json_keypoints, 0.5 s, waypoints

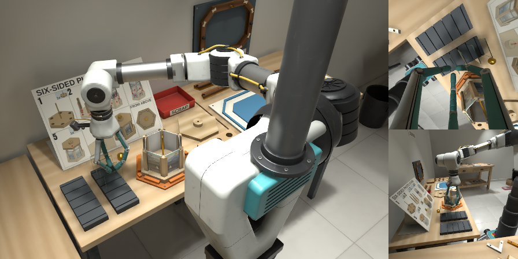R 533 27 127, -3 0 -100, 46 -89 -1, 14, tips 0 -13 200, 11 7 200, -11 7 199. Camera -220 324 937, 59 -49 -64, -62 -78 3
{"arm": {"points": [536.0, 27.0, 246.6, 525.3, 42.2, 126.8, 540.7, 12.2, 126.4], "thumb": [0.0, -13.4, 199.8], "index": [11.3, 6.9, 199.6], "middle": [-11.3, 6.7, 199.4]}}

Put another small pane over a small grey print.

{"arm": {"points": [536.0, 26.0, 224.0, 524.6, 41.2, 104.3, 540.2, 11.3, 103.8], "index": [10.6, 7.2, 199.6], "middle": [-11.5, 6.7, 199.4]}}
